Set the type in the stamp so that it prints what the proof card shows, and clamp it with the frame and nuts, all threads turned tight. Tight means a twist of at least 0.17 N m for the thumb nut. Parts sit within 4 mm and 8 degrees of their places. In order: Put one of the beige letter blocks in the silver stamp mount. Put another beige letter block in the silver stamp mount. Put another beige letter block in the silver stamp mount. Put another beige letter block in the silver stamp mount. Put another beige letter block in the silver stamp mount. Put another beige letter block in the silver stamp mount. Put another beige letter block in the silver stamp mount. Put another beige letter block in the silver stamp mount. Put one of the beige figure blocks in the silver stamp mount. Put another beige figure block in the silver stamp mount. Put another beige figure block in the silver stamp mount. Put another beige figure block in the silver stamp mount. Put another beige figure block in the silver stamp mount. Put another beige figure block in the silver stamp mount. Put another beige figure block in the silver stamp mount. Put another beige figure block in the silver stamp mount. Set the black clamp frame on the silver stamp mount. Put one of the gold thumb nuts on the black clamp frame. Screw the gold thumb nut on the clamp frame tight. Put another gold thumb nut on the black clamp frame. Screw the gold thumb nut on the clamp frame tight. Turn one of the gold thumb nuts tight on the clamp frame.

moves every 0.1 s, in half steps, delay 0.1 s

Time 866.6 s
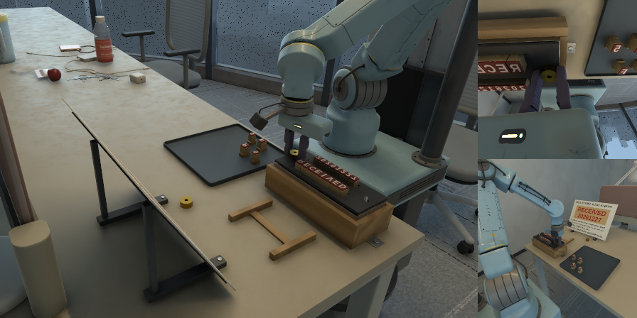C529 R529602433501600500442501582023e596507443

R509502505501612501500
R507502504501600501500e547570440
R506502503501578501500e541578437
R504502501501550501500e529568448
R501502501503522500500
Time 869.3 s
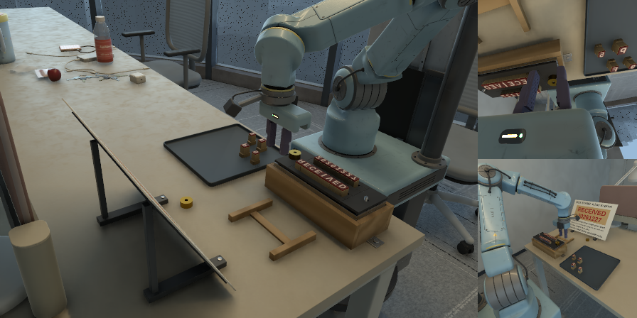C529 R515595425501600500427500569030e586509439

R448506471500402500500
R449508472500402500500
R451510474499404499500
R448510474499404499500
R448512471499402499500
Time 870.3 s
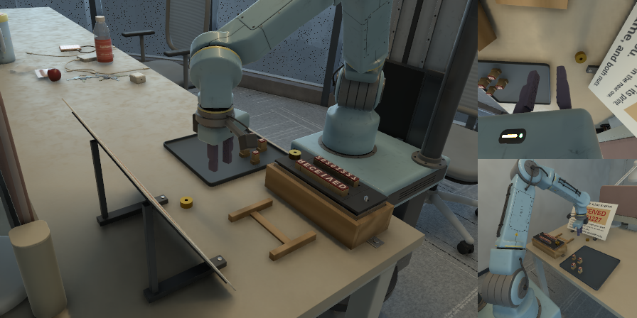C529 R487601410501600501455501411030e549512443

R462518479497408500500
R468520484499420499500e459520500
R474532484500448500500
R480544487500476500500
R487542493499492501500
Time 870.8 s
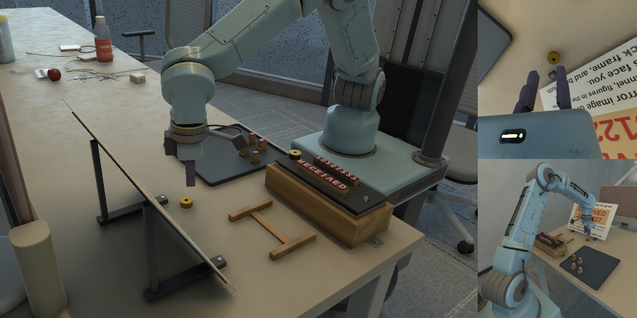C529 R478608404500600501521501402030e537519442

R496532499
R500516500500500500500
hold
hold
R500500500
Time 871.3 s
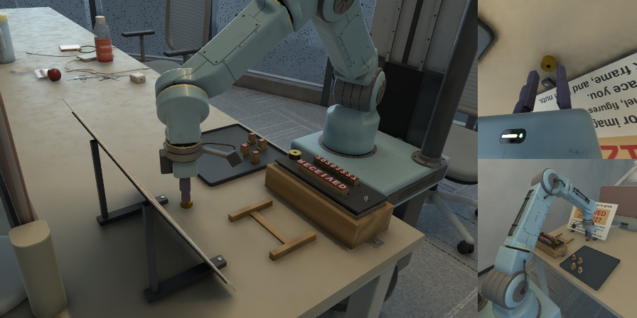C529 R477613404500600500523500403030e536521441

hold
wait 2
R503512500500500500503
R503524500
R501526501
R500520503
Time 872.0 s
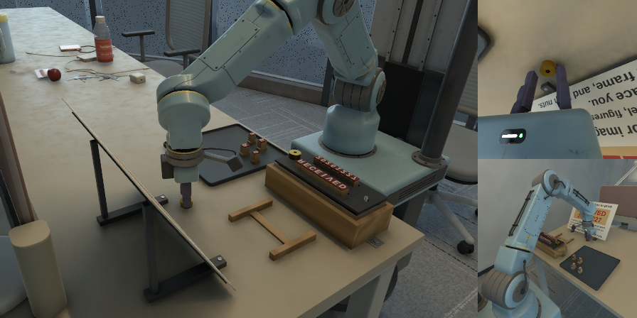C529 R477617404500600501523500403033e535523440

R500510503
hold
R500500500
hold
R500500500500500500483
hold
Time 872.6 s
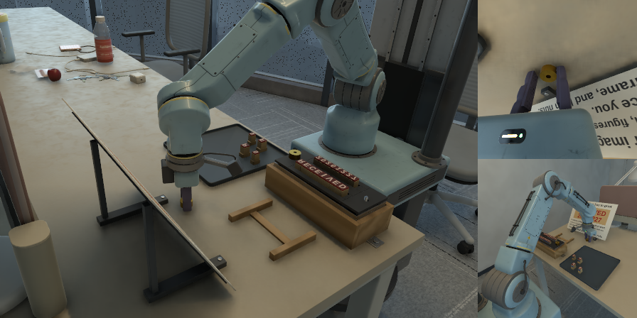C529 R477619404500600500523500403033e535523440

hold
hold
hold
hold
R500498500500500500490
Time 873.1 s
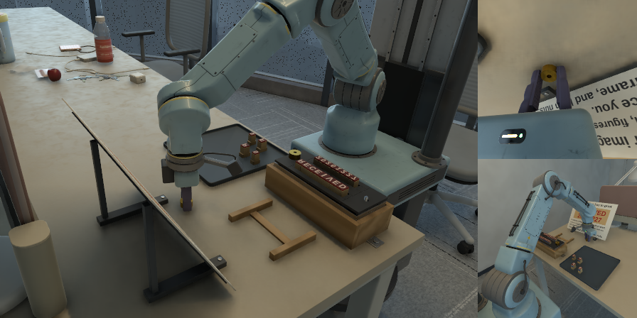C529 R477619404500600500523500403023e535523440

R500482500
R500462500
R504442498
R510430498500496500500
R524440498500474500500
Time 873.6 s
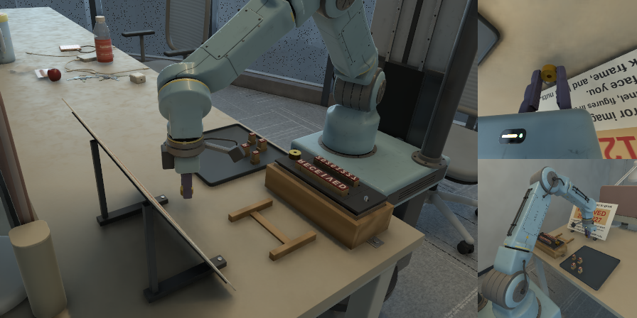C529 R478607404500600500524500403023e538518443

R538458494500448500500
R548476492500426500500
R552484493500410500500
R558488493499404499500
R563488493499404499500
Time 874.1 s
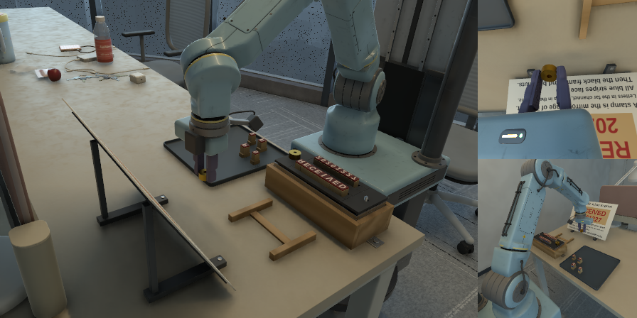C529 R491600403500600500581500442023e543509451

R568488491500402500500
R568488491500402500500
R566488493499404499500
R566488493499404499500e521480522
R566488493500402500500
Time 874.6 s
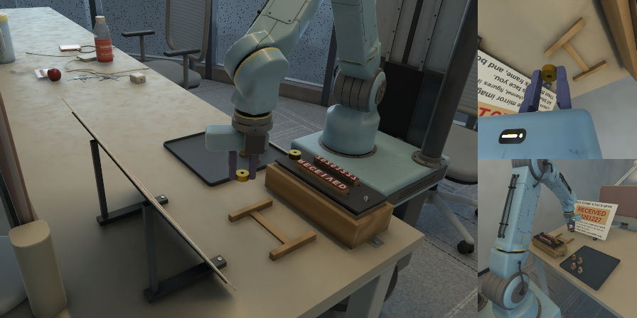C529 R509597401500600500595500530023e548502458

R568488491500402500500
R565488492499402499500
R565488492499402499500
R566488493500404500500
R566488493500404500500
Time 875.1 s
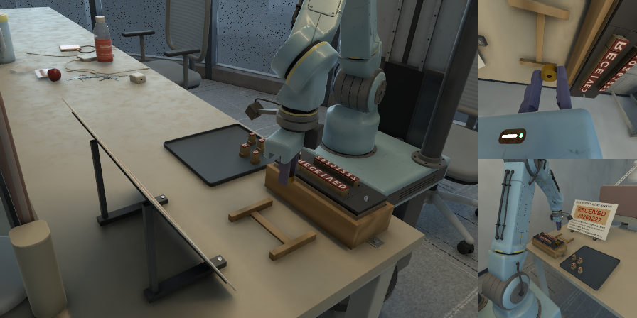C529 R528594399499600500532501595023e552499463

R565488492501404499500
R565490492500402497500
R566488493499404499500
R565488494499402499500
R559490492500406500500
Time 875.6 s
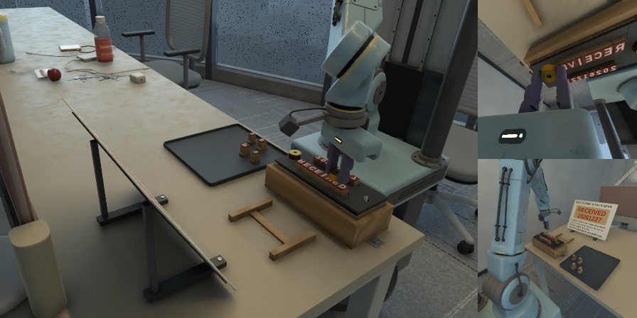C529 R546591397500600499444500583023e553497466

R549494494500412500500e507500498
R538504497501436499500
R530514497501462499500
R517524496500484500500
R510526498
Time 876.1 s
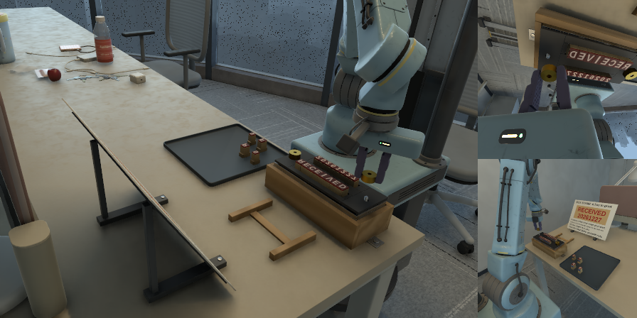C529 R556593396500600500410500544023e554498464

R503518500
hold
hold
R500500500
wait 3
R498510496
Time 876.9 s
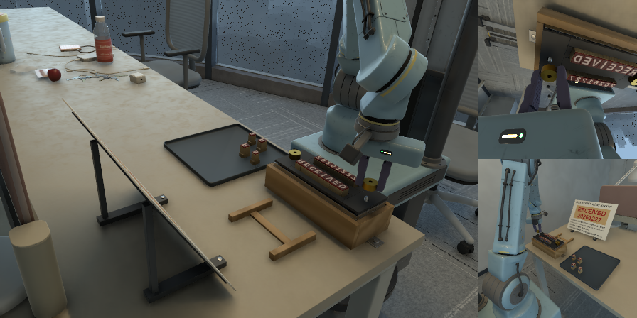C529 R556595396500600500410500544023e553498463

R497520494
R497520494499498499500
R499512499497498500500
R500510500
R500508500
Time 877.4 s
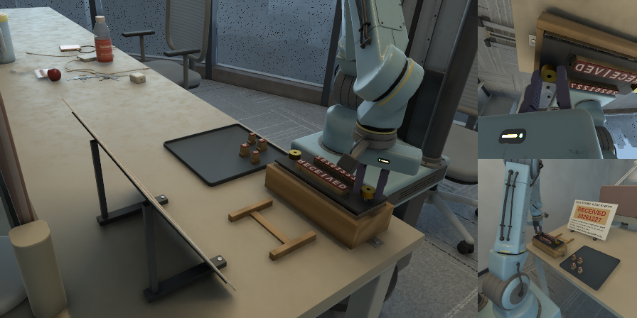C529 R555599395500600499410500543023e552500461

R500510500
R500510500
hold
hold
hold
R501504501500524500500
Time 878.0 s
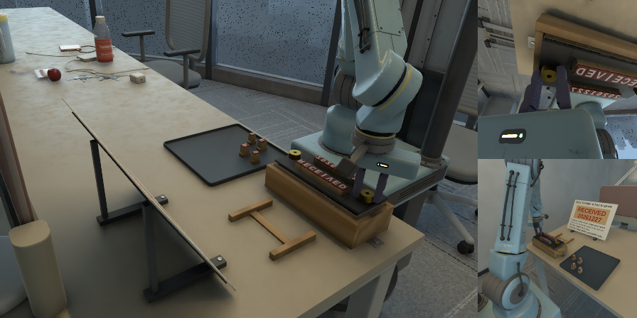C529 R555601395500600499410500544023e552500460

R504504504500552500500
R506504505501578501500
R509504505503596500500
R510506504500604500500
R511506502501608501500
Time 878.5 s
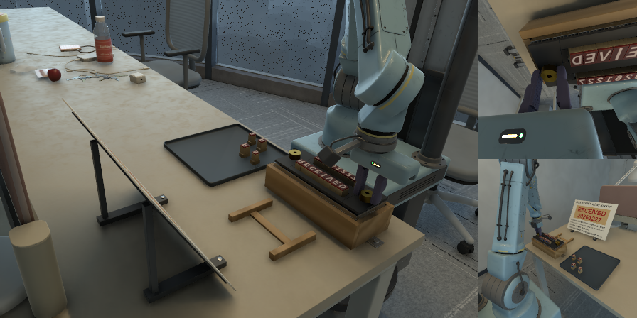C529 R557601396500600499454501589023e558499460

R511506500501608501500
R511506497500608500500
R510506495500610500500
R510506493501612501500
R508506491503614500500
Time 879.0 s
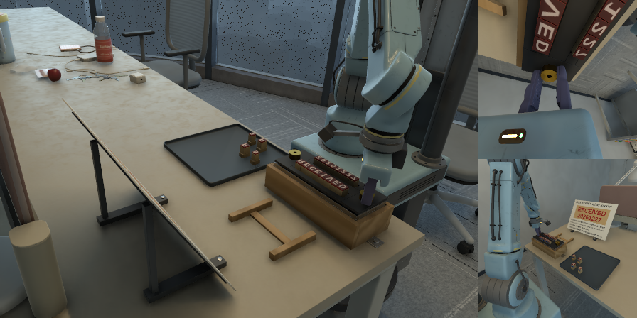C529 R560601396499600500551501586023e566498458

R507506490500614500500e533504482
R504506487500612500500
R501506487501614501500
R498506487501612501500
R495506487500614500500
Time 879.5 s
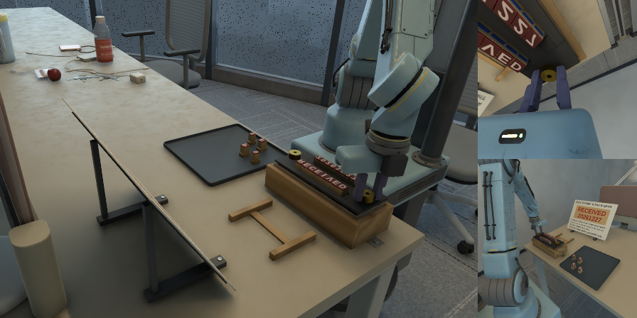C529 R561601393500600500600500497023e574499454

R492506488500614500500
R491506489501614501500
R488506492501614501500
R487506493500612500500
R487506496500612500500
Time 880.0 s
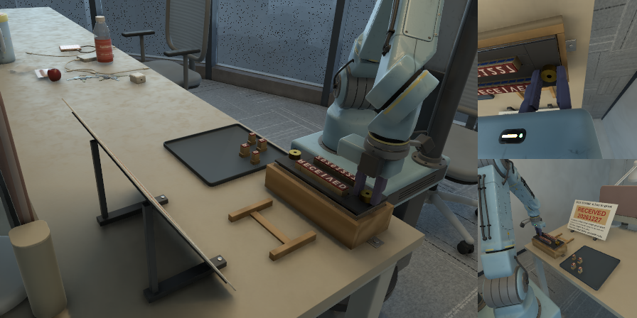C529 R559601391501600500545500411023e581500451

R486506498501612501500e536512484
R485506502501614501500
R487506505501612501500
R488506508501614501500
R489506509501614501500
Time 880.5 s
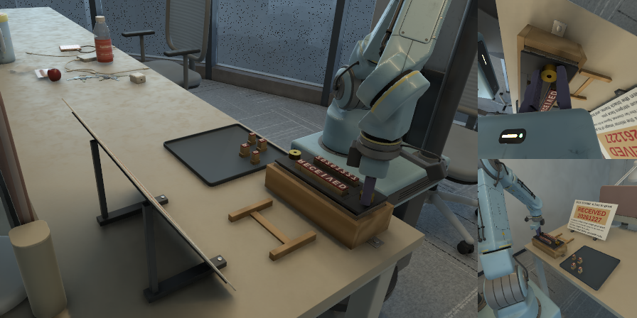C529 R557601391501600499445500417023e590503448

R491506510501612501500
R493506513500612503500
R496506513500614503500
R499506513501614501500
R500506511501614501500
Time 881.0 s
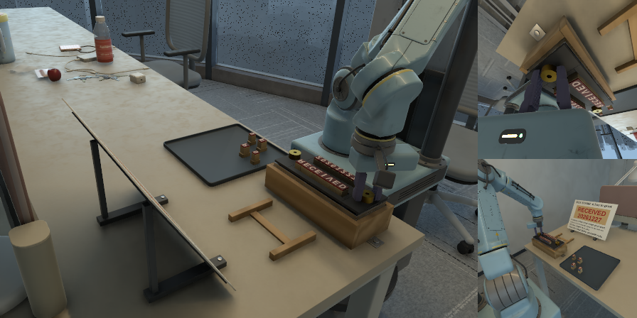C529 R555601394501600499400501507023e601507445

R503506511501614501500
R505506510501616501500
R506506508503614503500e572552471
R505506507503596503500e575564466
R504506504502572504500e572578460
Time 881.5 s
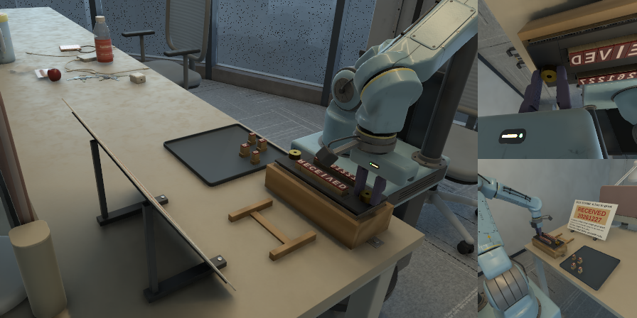C529 R557601396500600499456501590023e618518440

R501506501500546503500e554564468
hold
R497504500501504501500
hold
R496506502501500501510
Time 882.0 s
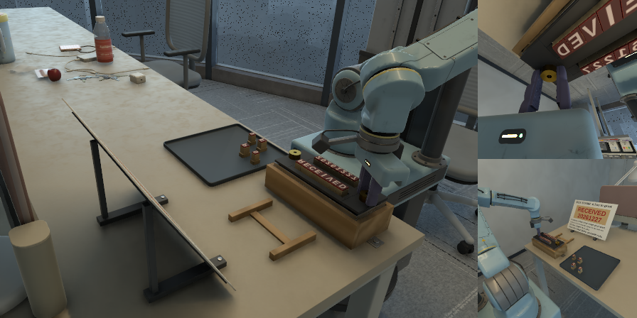C529 R558601396499600499482501598023e625525436

R496506502501500501507
hold
hold
hold
R500498503501500499500
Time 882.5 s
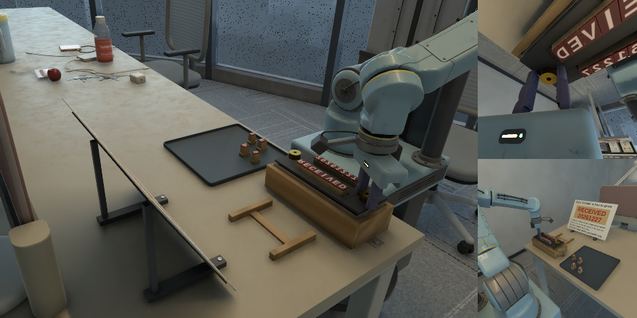C529 R558602396499600499482500598030e625526436

R499496504e503506497
R496496504500484497500e496498499
R494498500500460497500
R490498496500430500500
R491500492500404500500
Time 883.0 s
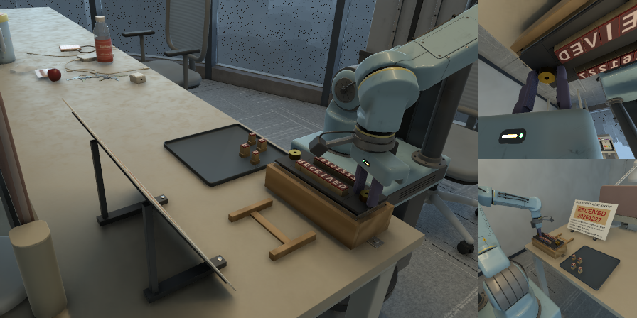C529 R556601397500600500454500589030e621522437

R490500491500392500500
R491500489499390499500
R495500487500390497500
R497498486501388499500
R499498486500388500500
